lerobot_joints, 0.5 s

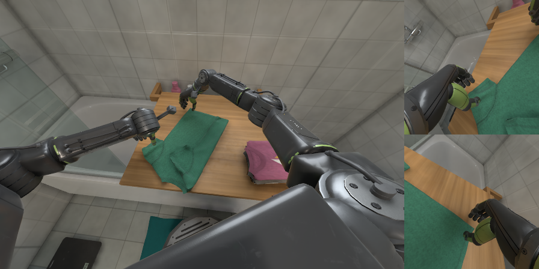R joints 69 25 -66 47 83 -55 -32, 670 -181 806, 1 -2 -100, 72 70 -1, 37, tips 14 21 124, 21 73 126, 4 73 126, -12 73 122, -28 75 110. L joints 77 19 -91 100 41 -96 103, 508 45 835, 0 1 -100, -92 -39 0, 39, tips 15 -20 124, 21 -74 125, 4 -74 126, -13 -74 122, -28 -77 109. Torso joints 365. Base. Head -22 52. Camera 94 -29 1327, 57 -23 -79, -37 -93 0
{"right_j1.pos": 68.9, "right_j2.pos": 25.0, "right_j3.pos": -65.5, "right_j4.pos": 47.2, "right_j5.pos": 83.4, "right_j6.pos": -54.7, "right_j7.pos": -32.0, "right_grip.pos": 39, "right_thumb_x.pos": 14.5, "right_thumb_y.pos": 20.7, "right_thumb_z.pos": 124.2, "right_index_x.pos": 20.8, "right_index_y.pos": 73.0, "right_index_z.pos": 125.7, "right_middle_x.pos": 3.9, "right_middle_y.pos": 72.9, "right_middle_z.pos": 125.5, "right_ring_x.pos": -12.3, "right_ring_y.pos": 73.3, "right_ring_z.pos": 121.7, "right_little_x.pos": -27.5, "right_little_y.pos": 74.8, "right_little_z.pos": 109.6, "left_j1.pos": 76.9, "left_j2.pos": 19.1, "left_j3.pos": -91.1, "left_j4.pos": 99.5, "left_j5.pos": 40.9, "left_j6.pos": -95.7, "left_j7.pos": 102.7, "left_grip.pos": 41, "left_thumb_x.pos": 14.9, "left_thumb_y.pos": -20.1, "left_thumb_z.pos": 124.4, "left_index_x.pos": 21.2, "left_index_y.pos": -74.0, "left_index_z.pos": 125.2, "left_middle_x.pos": 3.6, "left_middle_y.pos": -74.0, "left_middle_z.pos": 125.8, "left_ring_x.pos": -12.6, "left_ring_y.pos": -74.3, "left_ring_z.pos": 121.7, "left_little_x.pos": -27.6, "left_little_y.pos": -76.5, "left_little_z.pos": 109.2, "t1.pos": 365.3, "forward.pos": 0.0, "left.pos": 0.0, "turn_left.pos": 0.0, "pan.pos": -21.9, "tilt.pos": 52.0}

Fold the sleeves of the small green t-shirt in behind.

{"right_j1.pos": 68.5, "right_j2.pos": 24.6, "right_j3.pos": -65.4, "right_j4.pos": 46.6, "right_j5.pos": 83.4, "right_j6.pos": -54.3, "right_j7.pos": -32.5, "right_grip.pos": 39, "right_thumb_x.pos": 14.7, "right_thumb_y.pos": 21.2, "right_thumb_z.pos": 124.2, "right_index_x.pos": 20.8, "right_index_y.pos": 73.0, "right_index_z.pos": 125.7, "right_middle_x.pos": 3.9, "right_middle_y.pos": 73.0, "right_middle_z.pos": 125.5, "right_ring_x.pos": -12.3, "right_ring_y.pos": 73.4, "right_ring_z.pos": 121.7, "right_little_x.pos": -27.4, "right_little_y.pos": 74.2, "right_little_z.pos": 109.6, "left_j1.pos": 76.2, "left_j2.pos": 18.8, "left_j3.pos": -91.8, "left_j4.pos": 98.3, "left_j5.pos": 40.3, "left_j6.pos": -95.0, "left_j7.pos": 103.2, "left_grip.pos": 41, "left_thumb_x.pos": 15.1, "left_thumb_y.pos": -19.8, "left_thumb_z.pos": 124.4, "left_index_x.pos": 21.2, "left_index_y.pos": -74.4, "left_index_z.pos": 125.2, "left_middle_x.pos": 3.6, "left_middle_y.pos": -74.2, "left_middle_z.pos": 125.8, "left_ring_x.pos": -12.6, "left_ring_y.pos": -74.3, "left_ring_z.pos": 121.7, "left_little_x.pos": -27.5, "left_little_y.pos": -76.7, "left_little_z.pos": 109.2, "t1.pos": 365.8, "forward.pos": 0.1, "left.pos": 0.0, "turn_left.pos": 0.0, "pan.pos": -21.9, "tilt.pos": 52.0}
